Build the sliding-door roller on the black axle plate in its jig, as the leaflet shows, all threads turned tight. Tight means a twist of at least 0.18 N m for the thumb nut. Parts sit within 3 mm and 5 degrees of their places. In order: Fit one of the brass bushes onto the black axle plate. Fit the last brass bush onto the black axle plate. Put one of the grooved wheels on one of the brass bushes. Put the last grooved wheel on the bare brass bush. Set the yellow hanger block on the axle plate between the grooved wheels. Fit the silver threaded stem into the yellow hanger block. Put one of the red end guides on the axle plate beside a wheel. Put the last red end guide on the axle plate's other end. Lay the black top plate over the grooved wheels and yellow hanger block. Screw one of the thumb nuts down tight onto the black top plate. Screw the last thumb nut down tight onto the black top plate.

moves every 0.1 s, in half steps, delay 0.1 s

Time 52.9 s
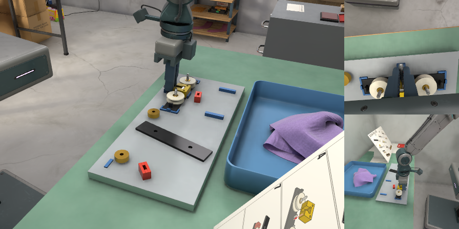C533 R501593419495600501536501593006e439474420

hold
hold
R500498500
R500488500
R502476500
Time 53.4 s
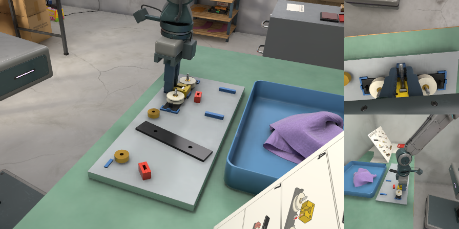C533 R501592419494600501536501593016e439474420

R509460494500498500500
R522450487502492498500
R544460477501486496500
R563478469499480494526
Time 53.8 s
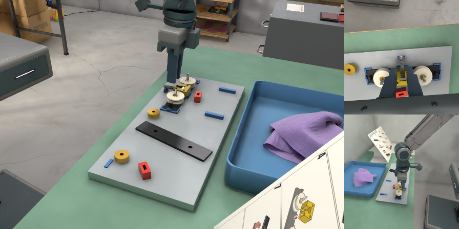C533 R504584418496600502532500595016e437472418

R561506471497482495500
R548526478499486494500
R526530488499492496500
R511524494500496498500
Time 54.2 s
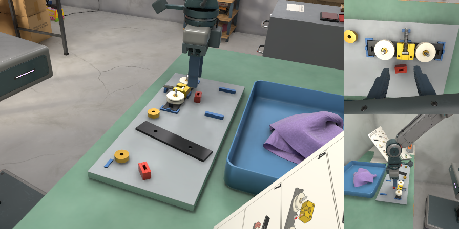C533 R516586412499600500521500598042e444478415

R504512499
hold
R500502500
R498500500
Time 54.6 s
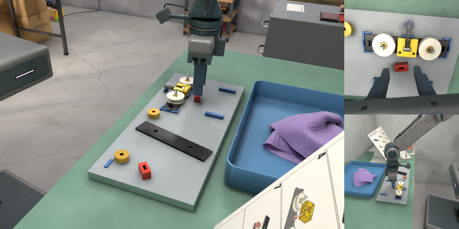C533 R517588412500600500520500598042e444479415

hold
hold
R500504500
R500508500
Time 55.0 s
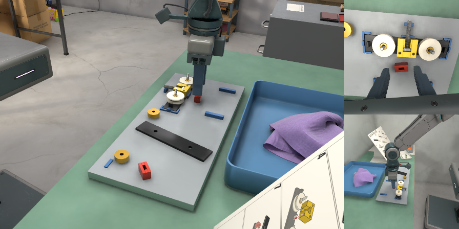C533 R517588412500600500520500598042e444479415

R500512500
R500514500
R500518500
R500520500
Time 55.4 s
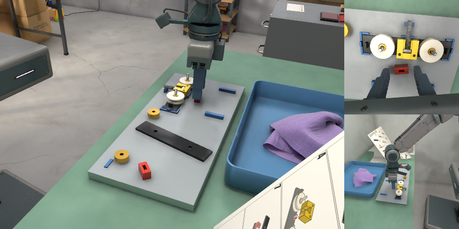C533 R517592412500600500520500598042e446481415

R500516498
R500510498
R500504500
hold
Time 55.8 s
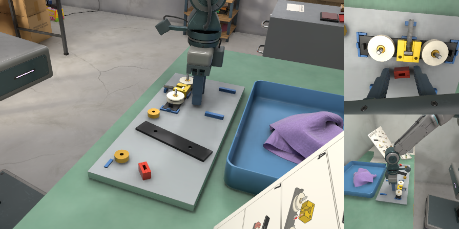C533 R517594412500600500520500598042e447482415

R500500500500500500472
hold
hold
hold
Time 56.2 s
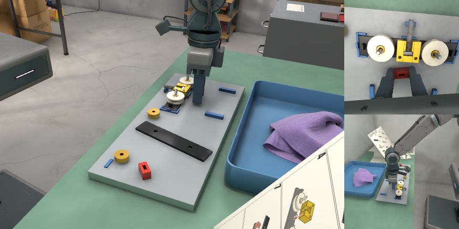C533 R517594412500600500520500598025e447482415

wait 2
R498486502500502500500
R499470504500510500500
R497460515500534500500
R495460526500560500500
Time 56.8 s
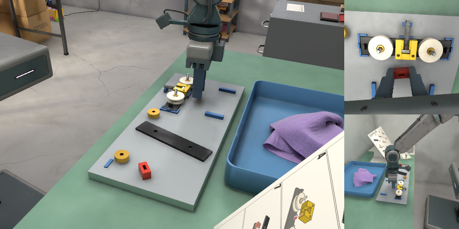C533 R517589413500600500531500595025e445480417

R495466534500580500500
R494474538500592500500
R494484542500598500500
R492492542500600500500
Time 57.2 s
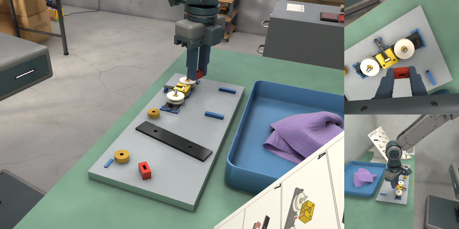C533 R516583421500600500583500556025e441477427

R492500542500600500500
R494504540500596500500
R495510536500586500500
R496514529502570500500e499514543
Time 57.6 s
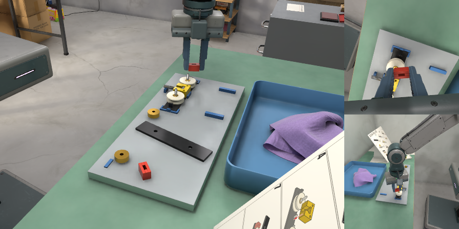C533 R514584430500600500599500490025e440478437

R498520521502550500500e501514533
R499520513500530500500
R499512504500514500500
hold
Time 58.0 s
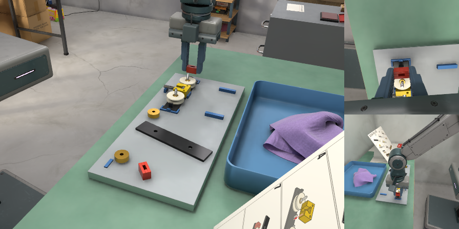C533 R514588433500600500593500464025e441480442

hold
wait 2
R500502500
R500504500
R500506500
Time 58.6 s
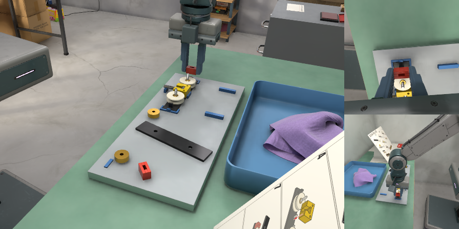C533 R514588433500600500593500464025e441481442

R500506500
R500510500
R500516500
R500518498
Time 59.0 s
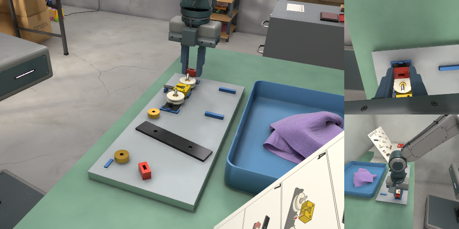C533 R514590433500600500593500464025e441481442

R500514498
R500512500
R500506500
hold
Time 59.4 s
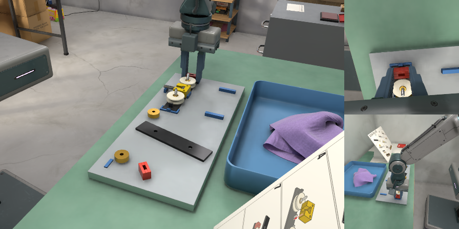C533 R514593433500600500593500464025e443483442

R500502500
hold
hold
R500500500500500500510
R500500500500500500508
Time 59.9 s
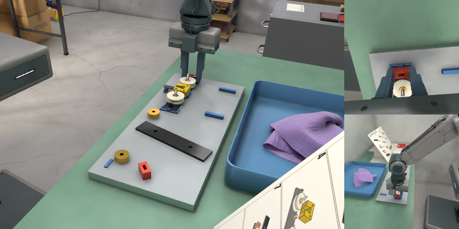C533 R514593433500600500593500464025e443483442

hold
hold
R500498500
R500486498
R497470496500502500500
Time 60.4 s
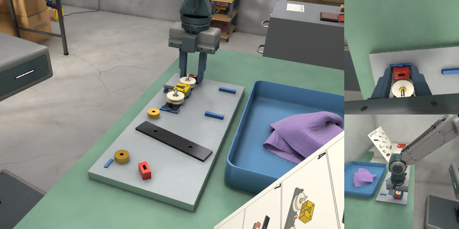C533 R514593433500600500593500464033e443482442

R495448487500504500500
R492434471500508500509
R485432446500516500500
R478440423500522500500
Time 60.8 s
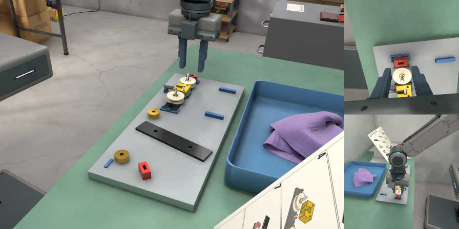C533 R513581428500600500592500460042e437476439

R475452407500526500500
R473464401500528500500
R474476397500530502500
R472484395500530502500
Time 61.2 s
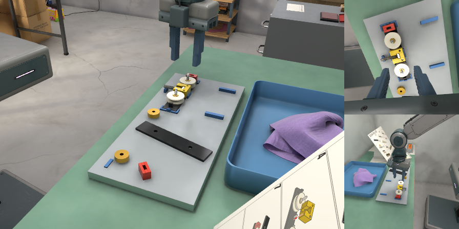C533 R507572408500600500582500443042e434470431

R472492395498530500500
R472496395498530500500
R473504397500530500500
R472510395500530500500
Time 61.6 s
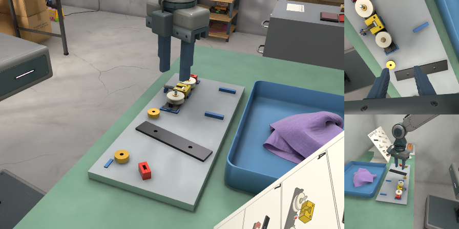C533 R502570389500600500569500428042e434469425

R473518397500530500500
R473526399500528500500
R473536401498528500500
R475548409498526500500
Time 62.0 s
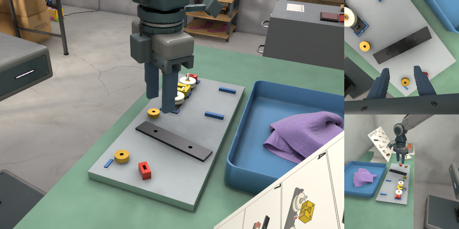C533 R496574367500600501551501414042e437472415

R481556430500520500500
R488556453500514500500
R495546477
R498532490
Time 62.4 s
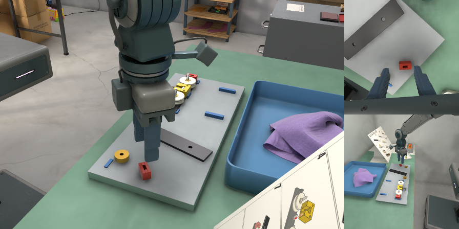C533 R492586350499600500536501407042e444480406

R499516496
R500506500
hold
hold
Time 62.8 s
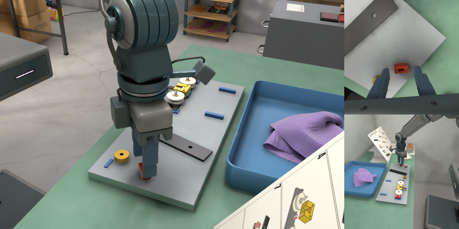C533 R491590350499600500536500407042e445481405

hold
R500502500
R500508500500502500500
R500516500
R500520500
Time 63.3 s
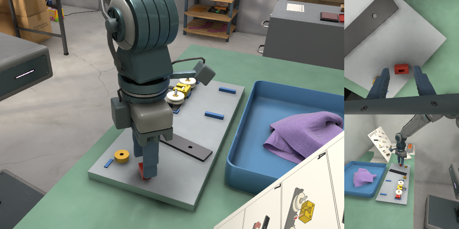C533 R492591350499600500536500407042e445482405

R498518500
R498512500
R500506500
hold
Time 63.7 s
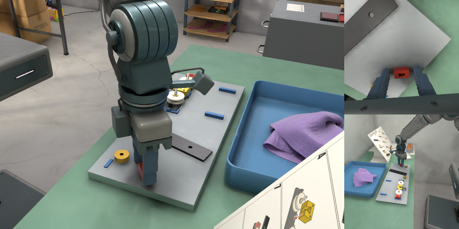C533 R491594350499600500536500407042e446483404

hold
R500500498500500500472
hold
hold
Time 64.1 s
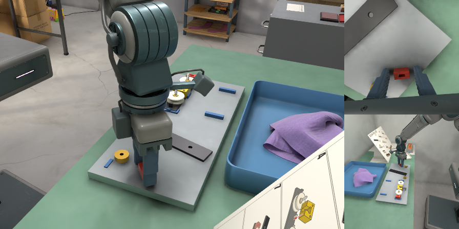C533 R491594350499600500536500407026e446483404

hold
hold
hold
R501486504500498500500
R502472510500494500500
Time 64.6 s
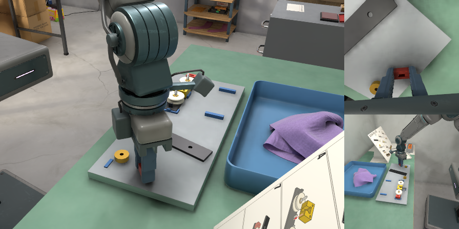C533 R491594350499600500536500407025e446483404

R505466534500484500500
R510468559500474500500
R515472583500464500500
R518478594500456500500
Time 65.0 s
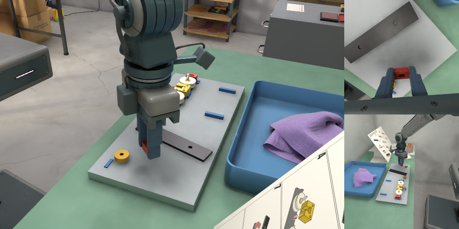C533 R494587361500600500553500415025e442477411

R521486600500452500500
R521492602500452500500e487486548
R519498602500452500500
R519504602500454502500
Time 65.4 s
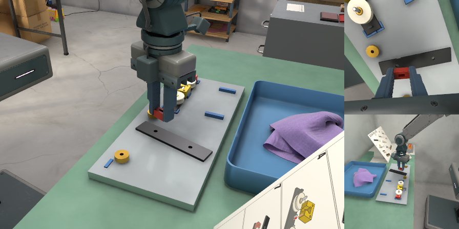C533 R498585383500600499579500439025e438473421

R516506589502460502500
R515510572502466500500
R510512547500476500500
R506514529500486500500
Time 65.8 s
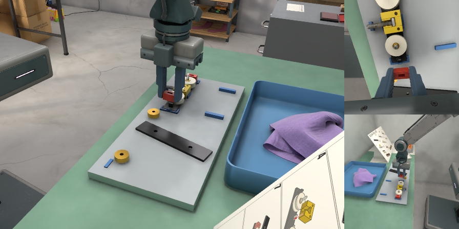C533 R501586398499600500592501460025e438473425

R503510514
hold
hold
hold
hold
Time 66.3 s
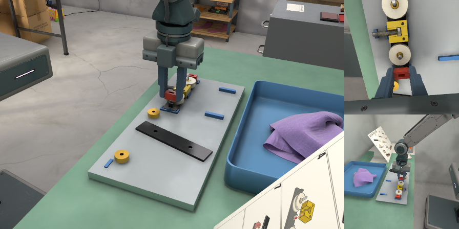C533 R502588401499600500593501463025e438474427

hold
R500502500
R500506500
R500508500
R500512500
R500514500
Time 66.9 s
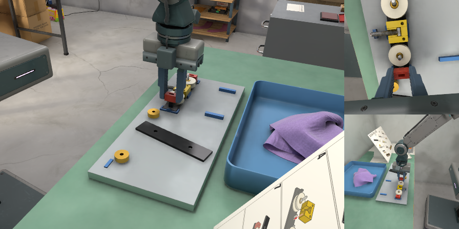C533 R502589401499600500593501463025e439474427

R500516498
R500514498
R500512500
R500506500
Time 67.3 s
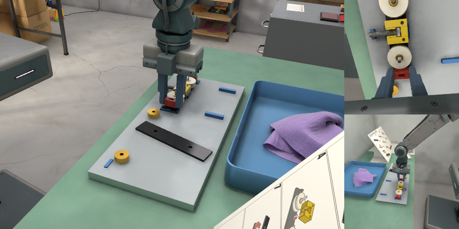C533 R502593401499600500593501463025e441476426

R498504500
hold
R500500500
hold
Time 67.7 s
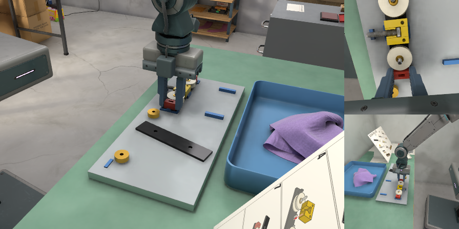C533 R501593401499600500593500463025e441476426

R500500500500500500510
R500500500500500500508
R500498500
R500486500
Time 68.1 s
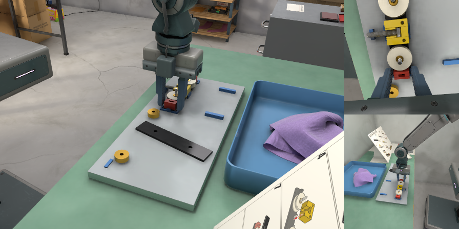C533 R501593401499600500593501463033e441476426

R500472498500498500500
R500452490500486500500
R501440477500470500500
R501444457500444500500
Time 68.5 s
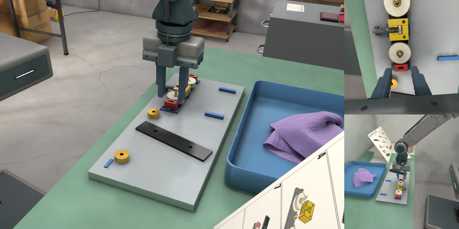C533 R502584398499600500597501474033e437472425

R502458440500420500515
R502478432500410500500
R502496430500408500500
R502516432500406500500
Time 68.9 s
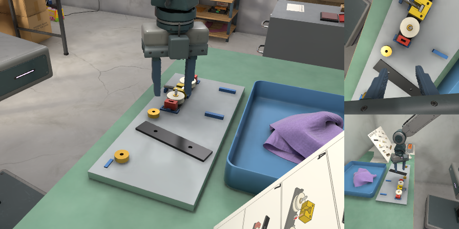C533 R502578387500600500596500528048e435469416

R503534434500410500500
R504550448500430500500
R501556465500452500500
R501546484500474500500
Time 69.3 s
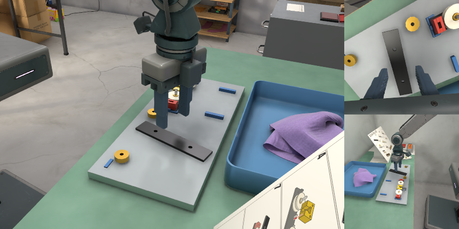C533 R503588374500600500562500578048e438475401

R500532492500490500500
hold
R500506500
R498500500500500500500
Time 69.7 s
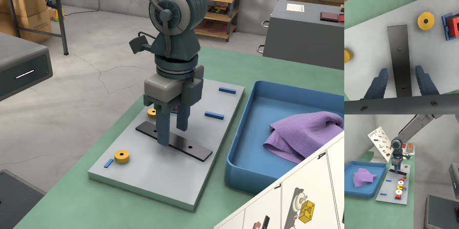C533 R503592373500600500558500581048e440477399

hold
hold
R500502500
R500508500
R500510500
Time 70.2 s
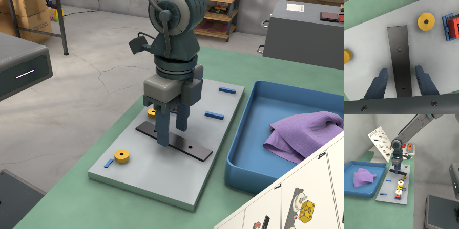C533 R503593373500600500558500581048e441478399

R500510500
R500508500
R500506500
hold
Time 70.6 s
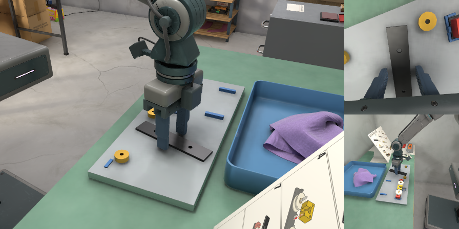C533 R503595373500600500558500581048e441478399

hold
R500500500500498500472
hold
hold
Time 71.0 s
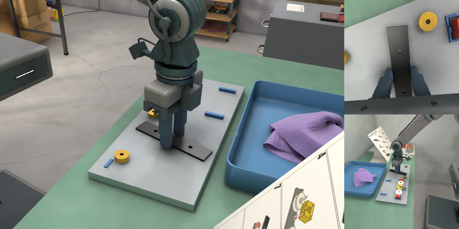C533 R503595373500600500558500582031e441478399

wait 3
R500486500500498500500
R501470506500492500500
R502456528500468500500
R505454552500440500500
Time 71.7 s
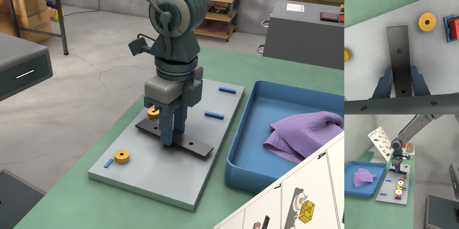C533 R503591374500600500553500585031e439475400

R509460572500418500500
R509470582500404500500
R510480586500398500500
R510488586500396500500
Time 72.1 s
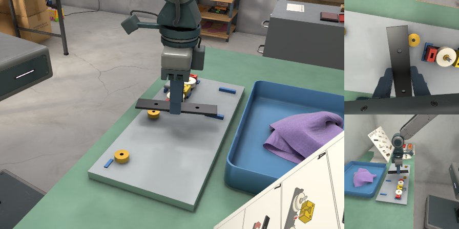C533 R505583390500600500492500600031e435471403

R510494586500396500500
R510498586500398502500
R508504576500410502500
R507508562500426500500
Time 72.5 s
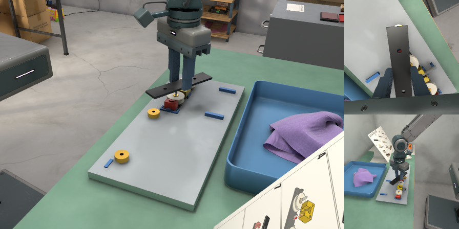C533 R507582408499600500425499566031e436472404

R505510544502448500500
R504512528502468500500
R502508512500484500500
hold
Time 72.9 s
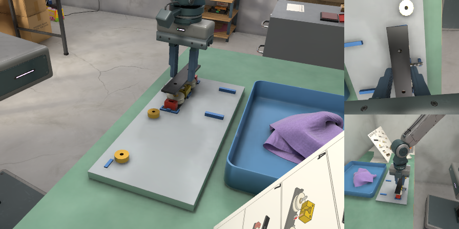C533 R508584417499600500407499537031e438473405

hold
R500500500
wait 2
R500502500
hold
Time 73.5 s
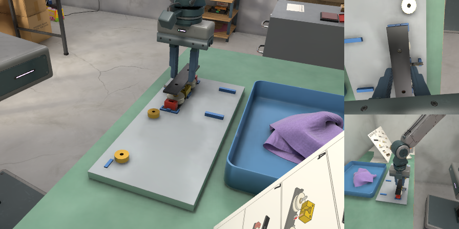C533 R508584417499600500407499536031e438473405

R500504500
R500508500
R498512500
R498516498
